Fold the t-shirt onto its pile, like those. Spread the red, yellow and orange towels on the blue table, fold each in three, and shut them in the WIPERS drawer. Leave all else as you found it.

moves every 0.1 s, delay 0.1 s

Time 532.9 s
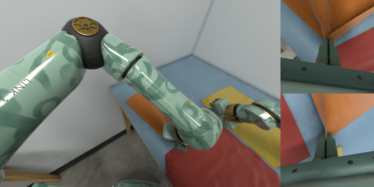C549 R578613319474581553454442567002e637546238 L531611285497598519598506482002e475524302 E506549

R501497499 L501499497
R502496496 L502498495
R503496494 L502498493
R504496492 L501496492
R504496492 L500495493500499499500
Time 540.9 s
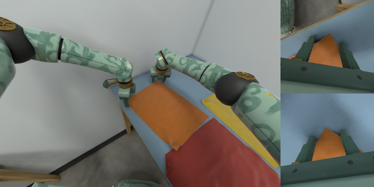C549 R529616377501595531600500495056e566553299 L483617336500600500504500600056e427526309 E506549

R500500500 L500500500
L500501500
R500501500 L500502499
R500501500 L500502499
R500502500 L500502499
L500502500
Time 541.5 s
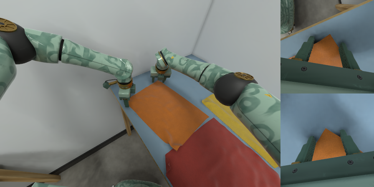C549 R529616377501595531600500496056e565553299 L483617336500600500504500600056e427526309 E506549

R500501500 L500503500
hold
hold
hold
R500502500500500499490 L500503500501499500490
R500502500500500499490 L500503500501499500490
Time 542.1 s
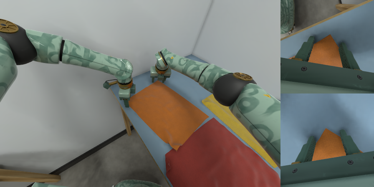C549 R529617378501595531600500496056e565554299 L483618336500600500504500600056e427527310 E506549

R501501500500500500490 L500502500500500501490
R501502500500500500490 L499502500500500501490
R501502500500500499490 L499502500501500500490
R501502500500500499490 L499502500501500500490
R501502501499500500490 L499502500500500500490
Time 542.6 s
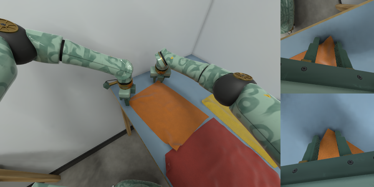C549 R529617378501595531600500496026e565554299 L483618336500600500504500600035e427527310 E506549

R502501500499500500490 L500503500500500501490
R501501500500500499492 L499502500500500501490
R501502500500500499492 L499502500500500500491
R501502500500500500495 L499502500500500500492
hold
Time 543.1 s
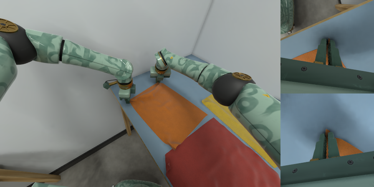C549 R529617378502595531600500496006e564553299 L483618336500600501504499600007e427527310 E506549

L500503499500500501495
hold
L499502499
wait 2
R501501500 L499503499
hold
R501502501
L499502499
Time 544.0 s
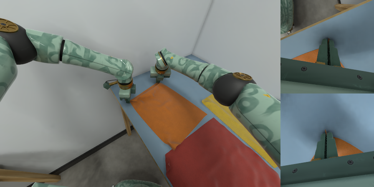C549 R529617377501595531600500496002e565554299 L483618336500600501504499600002e427527310 E506549

hold
hold
L499503499
R501501500
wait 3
R500498502502501501500 L498499501500500501500
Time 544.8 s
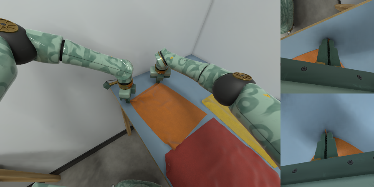C549 R529617377501595531600500496002e565554299 L483618336500600501504499600002e427527310 E506549

R498495504504502502500 L496496503501501502500
R494492508506502503500 L493492507503502504500
R491490511508500503500 L490490510505503505500
R490490510508497503500 L490490510505505506500
R492490508506494503500 L493489508505507507500e503494499
